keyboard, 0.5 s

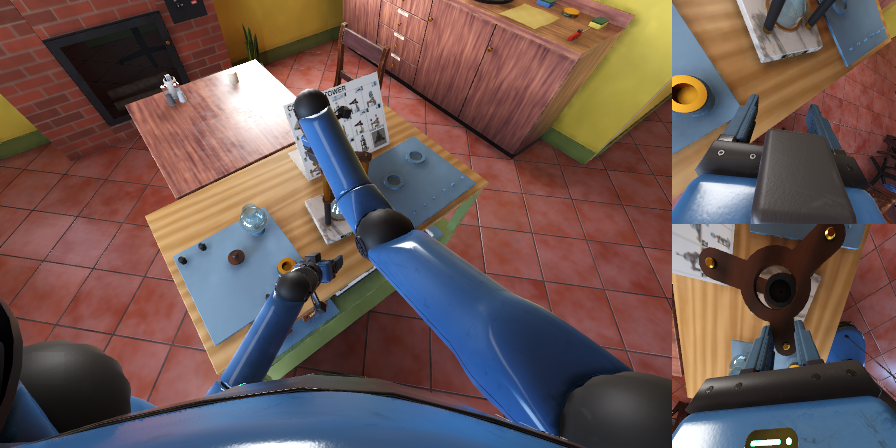R -19 599 586, 14 97 21, 83 0 -56, 31. L -26 773 371, 30 71 64, 95 -31 -10, 69. Base. Head 3 57. Camera 917, 0 84 54, 100 0 0

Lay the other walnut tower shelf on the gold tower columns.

R> f8 x30
